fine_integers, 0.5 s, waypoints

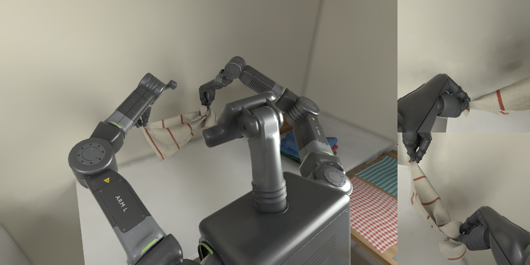R 667 -236 254, 11 5 -99, 91 41 12, 0, tips 13 42 124, 21 52 126, 3 51 125, -13 47 122, -28 49 109. L 688 53 255, 12 2 -99, -97 -19 -12, 0, tips 14 -43 124, 21 -51 126, 5 -50 125, -12 -47 122, -28 -49 109. Base. Camera -106 288 675, 73 -45 -51, -55 -84 -5
66653,-23632,25424,16665,25790,1536,0,1307,4181,12416,2074,5241,12594,282,5147,12543,-1289,4691,12202,-2762,4876,10949,68834,5295,25516,-23507,19409,-1196,0,1388,-4301,12405,2143,-5056,12573,490,-4958,12535,-1215,-4690,12190,-2759,-4895,10912,0,0,0

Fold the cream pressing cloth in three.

63218,-23354,20260,17296,25632,1030,0,2007,7722,10401,1898,3221,11565,472,4092,12005,-1287,4771,12198,-2751,4916,10949,65414,5543,20286,-23727,19600,-856,0,1958,-7779,10454,1861,-2731,11397,486,-3900,11894,-1216,-4684,12191,-2773,-4915,10910,-3,-10,-2
